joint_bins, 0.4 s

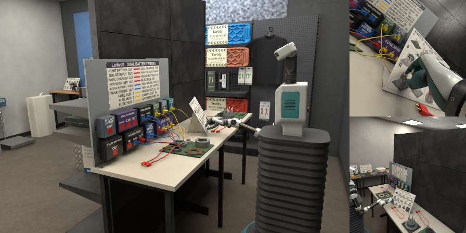R joints 11 9 101 26 -23 -16, 615 -241 916, 76 11 -64, 63 10 77, 3, tips 15 34 125, 16 61 126, 6 43 74, -10 40 66, -21 39 59. Torso joints 334. Base. Camera -81 1672 1453, 45 -87 -21, -89 -46 -2

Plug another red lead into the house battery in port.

136 122 117 130 130 120 0 128 133 128 129 122 128 128 128 128 128 128 128 128 128 128 128 128 128 128
